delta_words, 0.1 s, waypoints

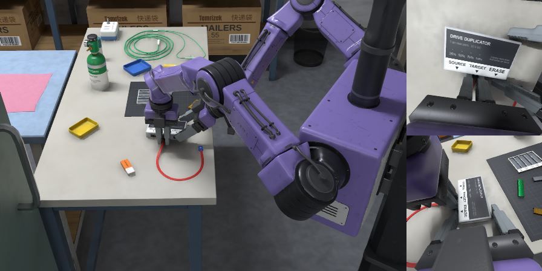R -66 925 1167, -76 64 9, 11 0 99, 78. L -121 932 1121, 0 100 0, 99 0 -11, 13. Base. Camera 948, 0 63 77, 100 0 0

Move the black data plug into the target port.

R away 1 tipaway 0 open 16 L near 1 tipaway 0 open 19 B500500500
